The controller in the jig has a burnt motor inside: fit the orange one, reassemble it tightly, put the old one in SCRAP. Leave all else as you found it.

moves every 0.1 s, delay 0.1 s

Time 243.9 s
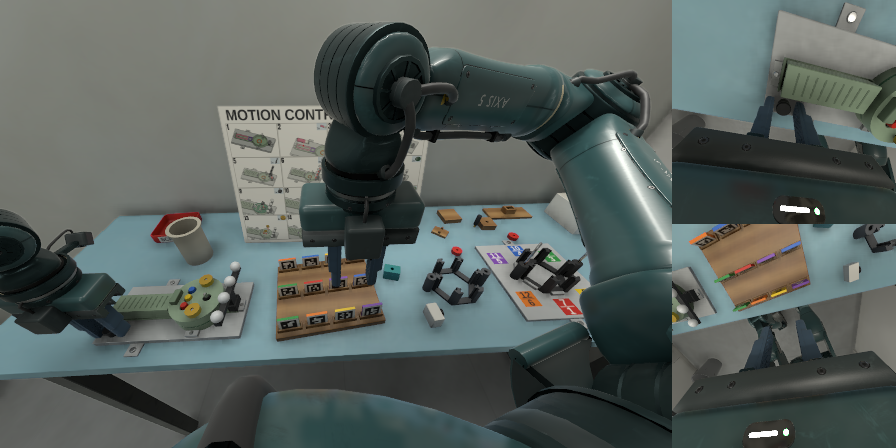C540 R504564292500600500600500505033e572524322 L403603293500600500600500504028e366544228 E481540

hold
L500500500500500500482
hold
hold
hold
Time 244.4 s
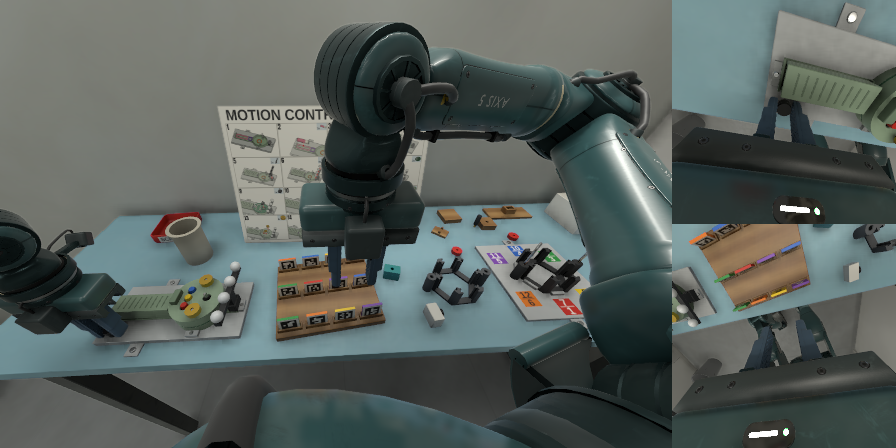C540 R504564292500600500600500505033e572524322 L403603293500600500600500504018e366544228 E481540

hold
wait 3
L500491500
L500482500
L502475501
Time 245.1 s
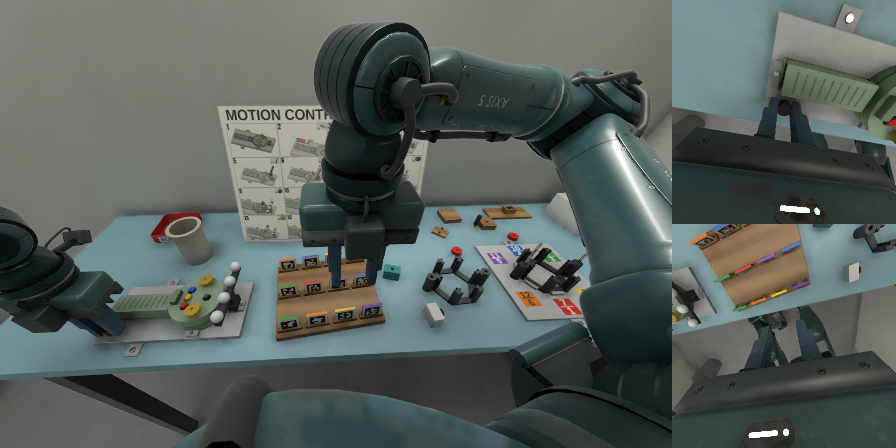C540 R504564292500600500600500505033e572524322 L403600293500600500600500504018e366543228 E481540

L505472501
L513471504e503487511
L522472507
L532478510
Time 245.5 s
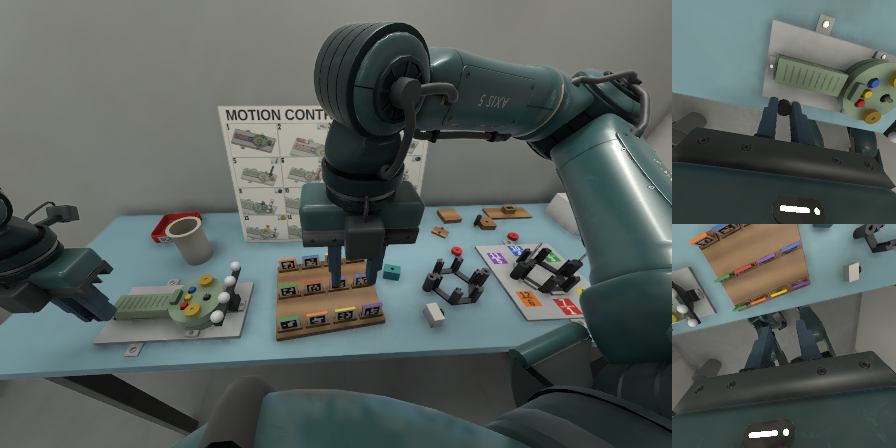C540 R504564292500600500600500505033e572524322 L407589295500600500600500504018e367540230 E481540

L540484512
L545489514
L548492515
L548496515e521490539
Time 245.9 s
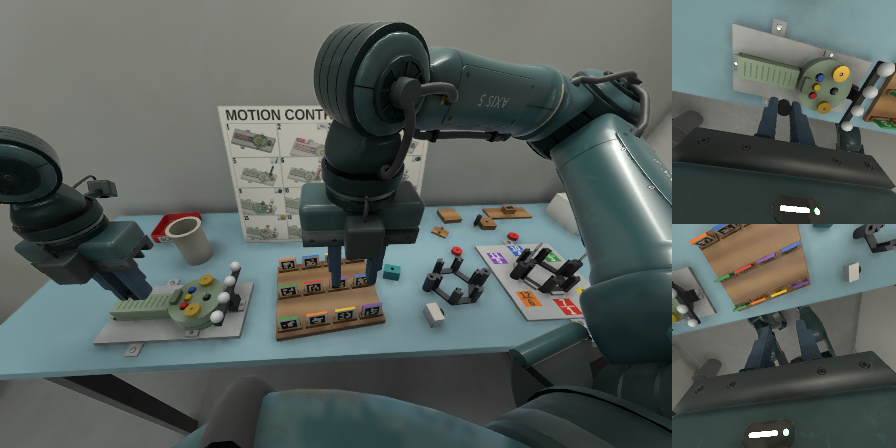C540 R504564292500600500600500505033e572524322 L424583300500600499600500504018e371536243 E481540

L545500514500499500500e522491536
L534508510e517500527
L521516506e511506517
L510517503e504507507
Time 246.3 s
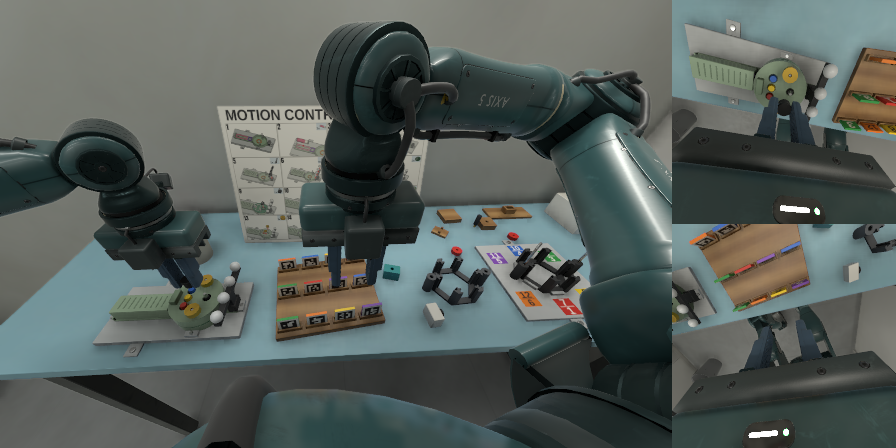C540 R504564292500600500600500505033e572524322 L440584304499600499600501505018e380533258 E481540

L504512501e501507503
L500507500e499505500
L499504500
hold
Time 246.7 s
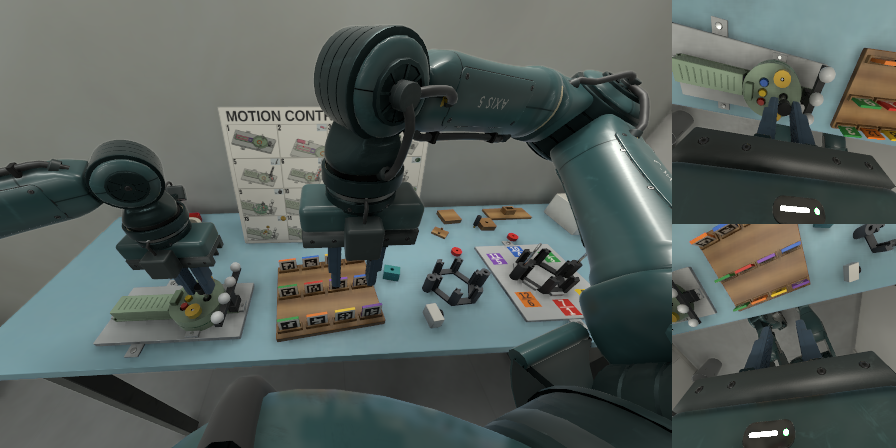C540 R504565292500600500600500505033e572524322 L442589305500600499600500505018e381536260 E481540

hold
hold
L500505500
L499510500
L499511500
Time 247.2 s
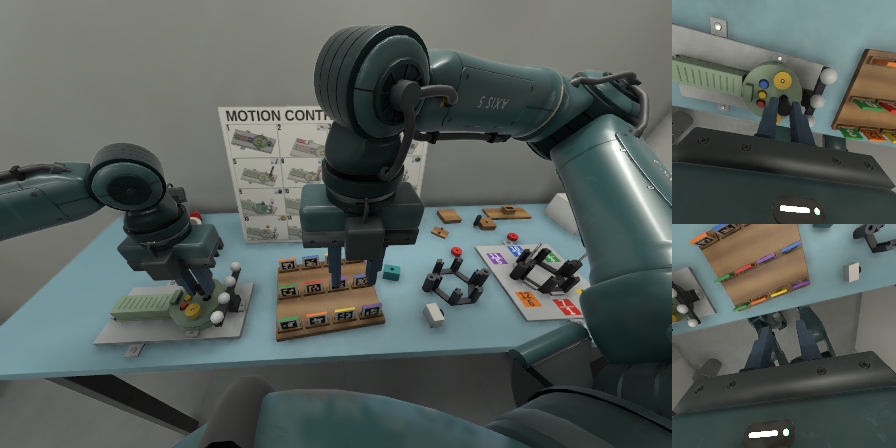C540 R504565292500600500600500505033e572524322 L441590305500600499600500505018e381537260 E481540

L500509500
L500506500
L500504500
L500503500
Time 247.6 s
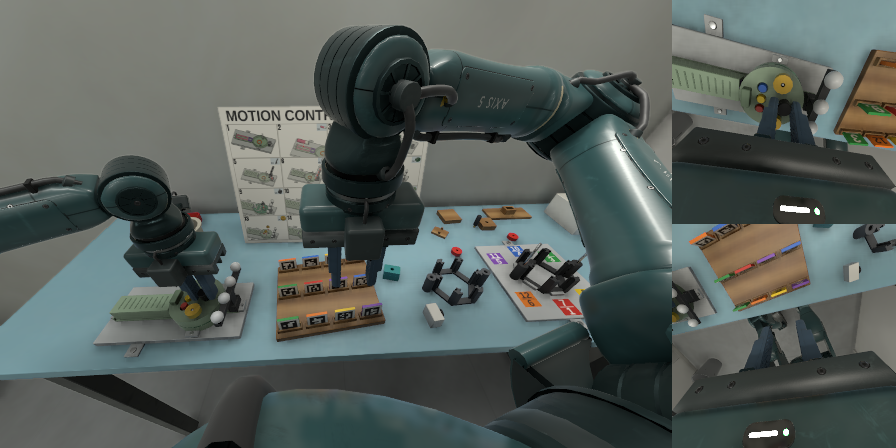C540 R504565292500600500600500505033e572524322 L441593305500600499600500505018e381538260 E481540

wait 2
L500505500
L500507500
L500508500
L499510500
L499512500
